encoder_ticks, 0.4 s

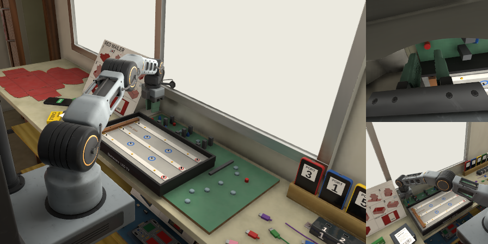R joints -32 68 41 0 71 32, 595 339 76, 0 0 -100, 1 -100 0, 26. Torso joints 538. Base. Camera -227 -667 698, 63 62 -47, 72 -69 6
1680,2817,2517,2047,2855,2413,26,538,0,0,2048

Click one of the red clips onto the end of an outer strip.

1680,2860,2518,2047,2811,2413,26,538,0,0,2048
